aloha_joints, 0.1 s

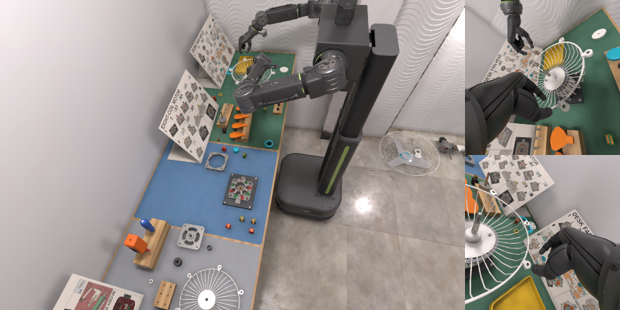R joints 23 67 -32 98 78 -45 -17, 520 -347 205, 9 3 -100, 85 52 9, 13, tips 13 21 104, 13 58 105, 5 36 62, -9 34 56, -18 33 50. L joints 70 12 -98 106 36 -59 49, 411 -128 195, 9 2 -100, -55 83 -3, 8, tips 12 -25 104, 13 -55 105, 5 -37 62, -9 -34 55, -18 -33 50. Torso joints 862. Base. Camera 158 982 1127, 22 -53 -82, -96 -25 -9
[1.217, 0.212, -1.712, 1.850, 0.620, -1.031, 0.852, 0.10, 0.012, -0.025, 0.104, 0.013, -0.055, 0.105, 0.005, -0.037, 0.062, -0.009, -0.034, 0.055, -0.018, -0.033, 0.050, 0.395, 1.162, -0.559, 1.715, 1.353, -0.780, -0.288, 0.17, 0.013, 0.021, 0.104, 0.013, 0.058, 0.105, 0.005, 0.036, 0.062, -0.009, 0.034, 0.056, -0.018, 0.033, 0.050, 0.862, 0.000, 0.000, 0.000]

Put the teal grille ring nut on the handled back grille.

[1.218, 0.212, -1.712, 1.850, 0.621, -1.031, 0.852, 0.10, 0.012, -0.025, 0.104, 0.013, -0.054, 0.105, 0.005, -0.036, 0.061, -0.009, -0.034, 0.055, -0.018, -0.033, 0.050, 0.395, 1.162, -0.559, 1.715, 1.353, -0.779, -0.288, 0.21, 0.013, 0.017, 0.105, 0.013, 0.063, 0.106, 0.005, 0.036, 0.065, -0.009, 0.034, 0.055, -0.018, 0.033, 0.050, 0.862, 0.000, 0.000, 0.000]
